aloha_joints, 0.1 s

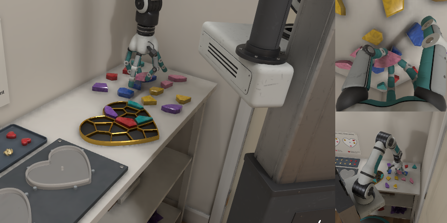R joints -29 52 100 0 28 -10, 524 261 54, 1 0 -100, 76 65 1, 36, tips 0 -27 147, 94 -30 142, 15 21 147, -15 21 147, -98 -32 141. Torso joints 789. Base. Camera -563 519 535, 83 -29 -48, -26 -96 12
[-0.513, 0.904, 1.741, -0.008, 0.487, -0.183, 0.23, 0.000, -0.027, 0.147, 0.094, -0.030, 0.142, 0.015, 0.021, 0.147, -0.015, 0.021, 0.147, -0.098, -0.032, 0.141, 0.789, 0.000, 0.000, 0.000]

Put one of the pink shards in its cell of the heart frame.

[-0.625, 0.869, 1.824, -0.002, 0.442, -0.263, 0.13, 0.000, -0.020, 0.144, 0.094, -0.030, 0.142, 0.013, 0.018, 0.145, -0.012, 0.015, 0.144, -0.102, -0.033, 0.138, 0.789, 0.000, 0.000, 0.000]
